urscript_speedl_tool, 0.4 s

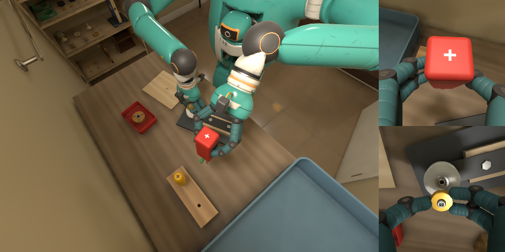R -37 579 373, 1 100 -1, 78 -1 -62, 20, tips 0 -21 129, 12 17 130, -12 16 131. L 20 388 145, -42 71 -56, -78 2 62, 36, tips 0 32 146, 12 -21 146, -12 -21 146. Base. Camera 675, -6 89 45, 100 7 0

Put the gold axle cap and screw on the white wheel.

speedl(in_tool([0.023, 0.004, 0.030, 0.00, 0.00, 0.00]), a=5) # right
rq_move(245) # right
set_thumb([0.000, 0.000, 0.000]) # right
set_index([0.000, 0.000, 0.000]) # right
set_middle([0.000, 0.000, 0.000]) # right
speedl(in_tool([0.000, 0.000, 0.000, 0.00, 0.00, 0.00]), a=5) # left
rq_move(213) # left
set_thumb([0.000, 0.000, 0.000]) # left
set_index([0.000, 0.000, 0.000]) # left
set_middle([0.000, 0.000, 0.000]) # left
set_base([0.000, 0.000, 0.000])
